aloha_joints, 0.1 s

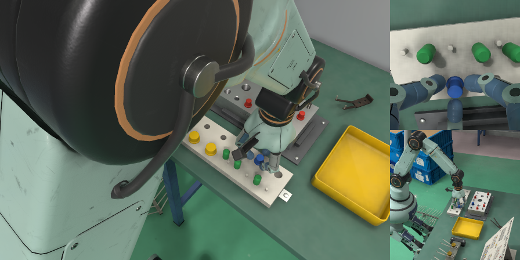R joints 0 14 111 1 44 -55, 421 -2 35, 0 0 -100, 58 81 0, 25, tips 0 -20 147, 18 10 146, -18 10 147. Torso joints 149. Base. Camera 95 -108 591, 42 39 -82, 65 -76 -2
[0.008, 0.241, 1.945, 0.009, 0.760, -0.965, 0.17, 0.000, -0.020, 0.147, 0.018, 0.010, 0.146, -0.018, 0.010, 0.147, 0.149, 0.000, 0.000, 0.000]

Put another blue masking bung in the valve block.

[0.008, 0.249, 1.950, 0.010, 0.745, -0.965, 0.10, 0.000, -0.014, 0.147, 0.014, 0.008, 0.146, -0.013, 0.008, 0.147, 0.149, 0.000, 0.000, 0.000]
